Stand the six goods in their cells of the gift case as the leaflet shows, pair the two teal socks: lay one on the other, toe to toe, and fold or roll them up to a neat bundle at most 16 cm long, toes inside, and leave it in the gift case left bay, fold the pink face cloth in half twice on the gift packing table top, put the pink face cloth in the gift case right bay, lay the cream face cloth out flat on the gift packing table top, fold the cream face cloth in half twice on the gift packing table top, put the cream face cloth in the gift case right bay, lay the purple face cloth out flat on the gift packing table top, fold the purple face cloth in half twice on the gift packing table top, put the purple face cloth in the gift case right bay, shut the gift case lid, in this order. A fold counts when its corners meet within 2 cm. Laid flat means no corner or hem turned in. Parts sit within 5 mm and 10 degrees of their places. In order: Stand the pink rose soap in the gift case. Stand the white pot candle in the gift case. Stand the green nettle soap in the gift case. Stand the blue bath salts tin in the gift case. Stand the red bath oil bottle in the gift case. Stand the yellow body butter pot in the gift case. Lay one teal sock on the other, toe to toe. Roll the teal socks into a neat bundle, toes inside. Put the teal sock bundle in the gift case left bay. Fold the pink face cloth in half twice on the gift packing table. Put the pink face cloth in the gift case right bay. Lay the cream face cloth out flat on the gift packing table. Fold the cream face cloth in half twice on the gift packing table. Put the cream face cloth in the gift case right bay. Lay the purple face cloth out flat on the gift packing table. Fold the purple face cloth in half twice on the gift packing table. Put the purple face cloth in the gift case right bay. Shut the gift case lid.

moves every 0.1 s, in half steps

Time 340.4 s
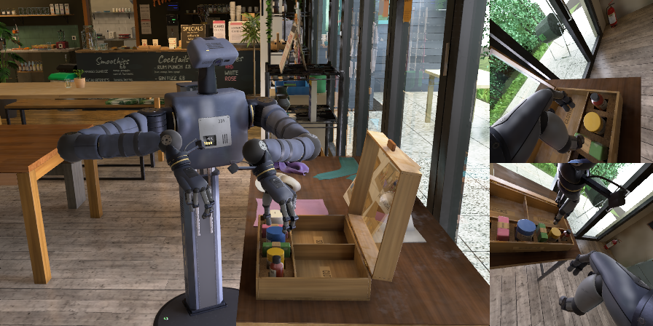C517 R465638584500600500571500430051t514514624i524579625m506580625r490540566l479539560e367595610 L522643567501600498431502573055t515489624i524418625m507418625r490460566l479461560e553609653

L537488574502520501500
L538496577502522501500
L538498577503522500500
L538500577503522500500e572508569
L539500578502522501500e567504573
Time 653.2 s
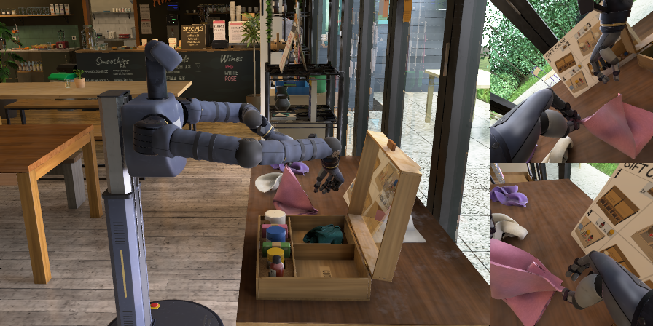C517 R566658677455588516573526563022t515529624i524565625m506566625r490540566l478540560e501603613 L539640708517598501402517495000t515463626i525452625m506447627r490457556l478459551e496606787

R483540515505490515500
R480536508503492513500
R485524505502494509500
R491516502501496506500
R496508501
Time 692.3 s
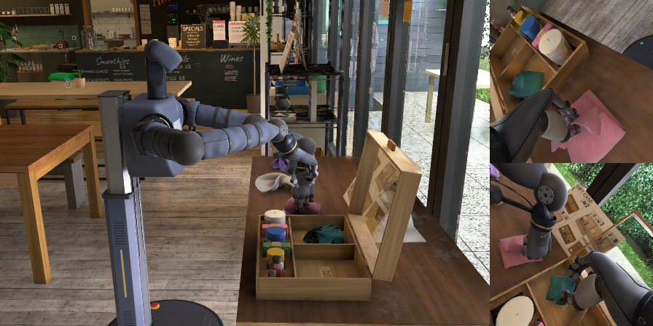C517 R544633625500600500589500546027t515526624i523568625m506567625r490540566l478540559e461584562 L547671666509592539520460589005t515470626i523449626m507450625r490457556l478458551e506609734

L497516485509500498500
L500512492507500497500
L501508496
hold
hold
hold
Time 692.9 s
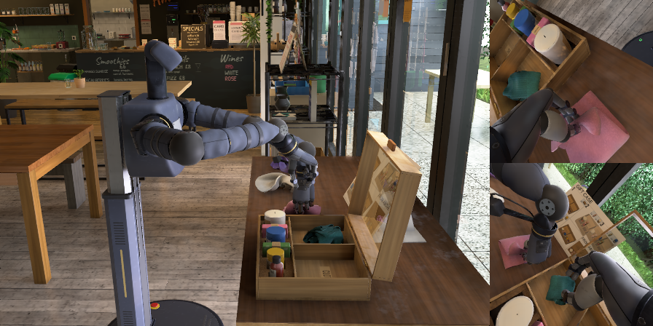C517 R544633625500600500589500546027t515526624i523568625m506567625r490540566l478540559e461584562 L547673665510590542520456588005t515470626i523449626m507450625r490457556l478458551e505609729

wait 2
L498500500498500502500
L498500500493500503500t502478493i499507497m499506497r500501501l500500501
L500500500489500502500t500491496i500495499m500494499r500502503l501502505
L500500498487500501500t500502498i500486500m500485500r500504507l501503506
L500498498487500503500t499504498i500485500m500484500r500502508l501502507
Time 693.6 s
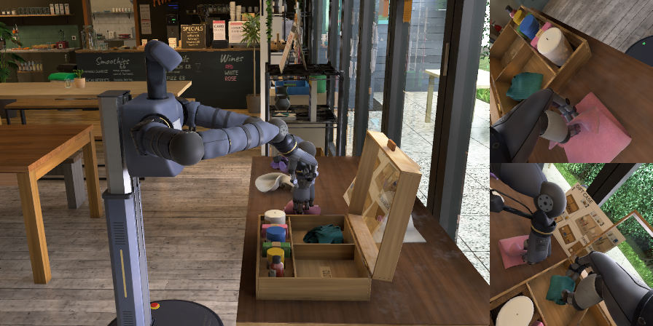C517 R544633625500600500589500546027t515526624i523568625m506567625r490540566l478540559e461584562 L547673664509593536521463591010t515468624i524443625m507443625r490459559l478460555e506611732

L498496498487500503500t499507499i500487499m499487500
L498498498487500503500t500505500i500494499m500494500r500499503
L500498500487500503500t500502501i500499500m500499501r500500502l500500501
L500496500487500503500t500498500i500499500m500499500
L498494498489500502500t501493499i500502500m500502499r500500499
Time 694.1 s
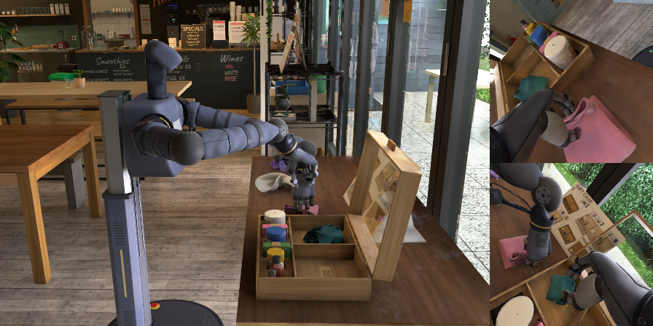C517 R544633625500600500589500546027t515526624i523568625m506567625r490540566l478540559e461584562 L547672664506596526522474594028t515475624i524432625m506431625r490460566l479461559e506613737

L498494498493500503500t500499500i500501500m500501500r500500501
L498492500496500501500
L500488500496500501500r500500501
L500484502494500501500e503490513
L500480502494500501500
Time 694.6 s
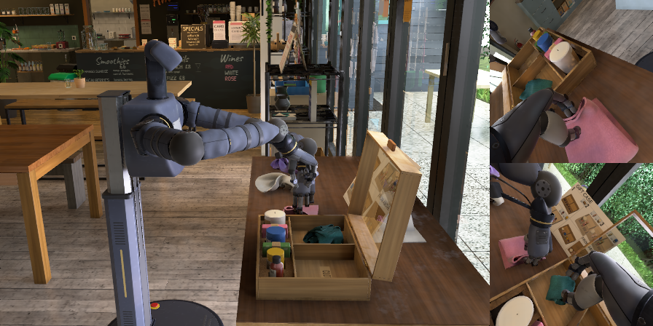C517 R544633625500600500589500546027t515526624i523568625m506567625r490540566l478540559e461584562 L546670663505598519522481596026t515473624i524433625m506432625r490460566l478461559e506613739

L500476502491500502500
L500472502489500504500
L501470504487500503500
L504472511489500502500
L503472513491500502500
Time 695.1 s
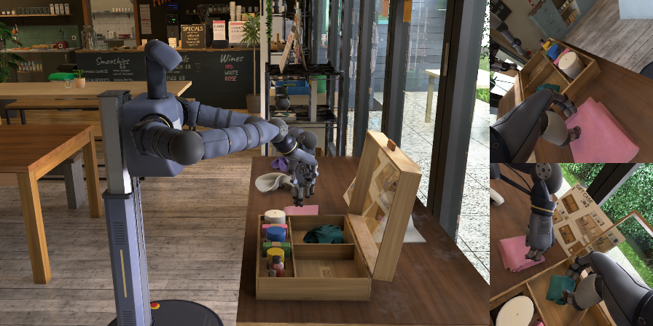C517 R544633625500600500589500546027t515526624i523568625m506567625r490540566l478540559e461584562 L547662664503600509522491597026t515473624i524433625m506432625r490460566l478461559e506612745

L503476515491500502500
L503478515491500502500
L502484517491500502500
L503488515491500502500
L502494511
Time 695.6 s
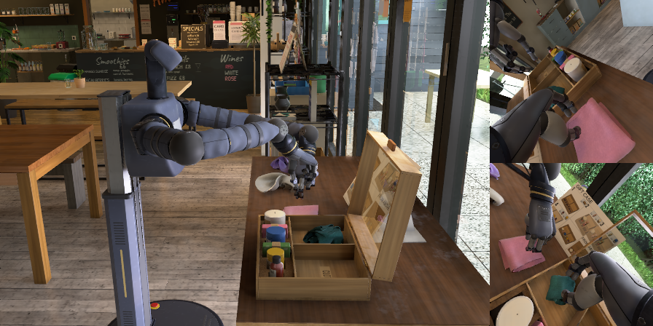C517 R544633625500600500589500546027t515526624i523568625m506567625r490540566l478540559e461584562 L548657667501600501522499597026t515473624i524433625m506432625r490460566l478461559e506612751

hold
hold
hold
hold
L501504506498500502500t500505500i500496500m500496500
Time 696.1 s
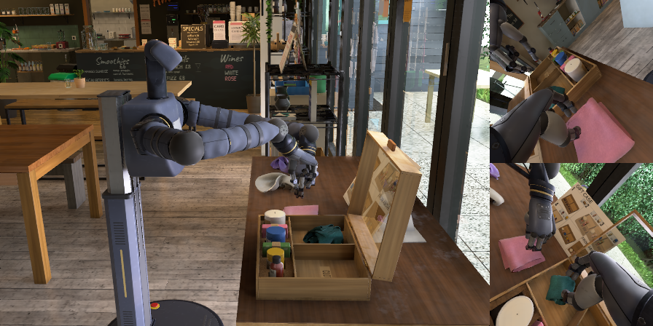C517 R544633625500600500589500546027t515526624i523568625m506567625r490540566l478540559e461584562 L548657668500600501522499597026t515473624i524433625m506432625r490460566l478461559e506612751

L501508513494498501500t500510500i500490500m500491500
L504512521492496500500
L506514530489494502500
L506518536487492503500
L508522541485490503500
